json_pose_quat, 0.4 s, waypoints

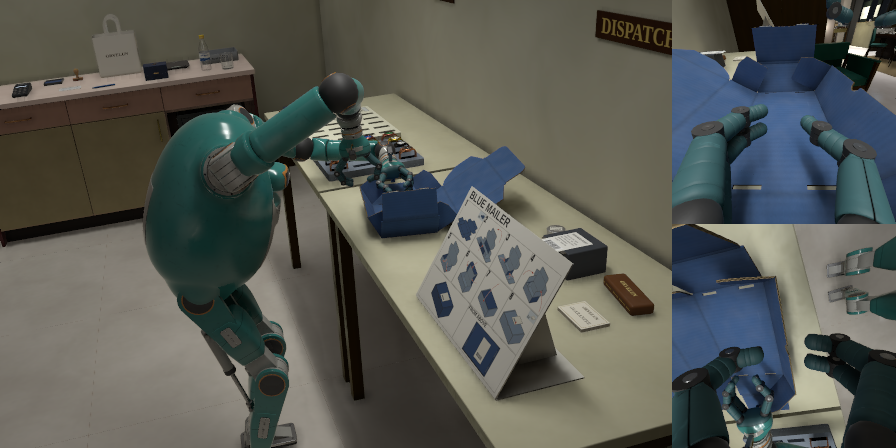R 399 -25 147, 9 0 -100, -98 18 -9, 40, tips 0 -29 129, 12 28 131, -12 28 131. L 531 99 66, -4 -98 -21, -99 6 -9, 36, tips 0 27 146, 12 -26 147, -12 -27 146. Base. Camera 137 -1888 879, 9 91 -41, 99 -13 -9
{"right": {"position": [0.399, -0.025, 0.147], "rotation": [0.036, -0.640, 0.767, -0.029], "gripper": 0.040, "thumb": [0.000, -0.029, 0.129], "index": [0.012, 0.028, 0.131], "middle": [-0.012, 0.028, 0.131]}, "left": {"position": [0.531, 0.099, 0.066], "rotation": [0.434, 0.511, -0.585, 0.457], "gripper": 0.036, "thumb": [0.000, 0.027, 0.146], "index": [0.012, -0.026, 0.147], "middle": [-0.012, -0.027, 0.146]}, "base": [0.000, 0.000, 0.000]}

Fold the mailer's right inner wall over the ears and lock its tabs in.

{"right": {"position": [0.416, 0.060, 0.083], "rotation": [0.057, -0.676, 0.732, -0.061]}, "left": {"position": [0.532, 0.100, 0.068], "rotation": [0.433, 0.510, -0.585, 0.458]}}
